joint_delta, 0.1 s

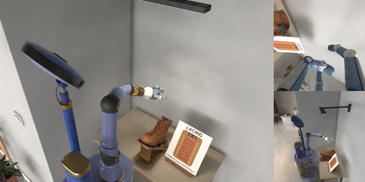R joints -6 0 17 116 100 -54 -63, 564 -6 1271, 74 -56 -38, 20 -36 91, 50, tips 0 28 103, 31 18 147, -31 18 147. Torso joints 581. Base. Camera -517 -618 2174, 65 50 -57, 62 -79 2

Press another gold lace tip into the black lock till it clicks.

R461547534449577366494499t500500499i500500500m501499499 B500500500
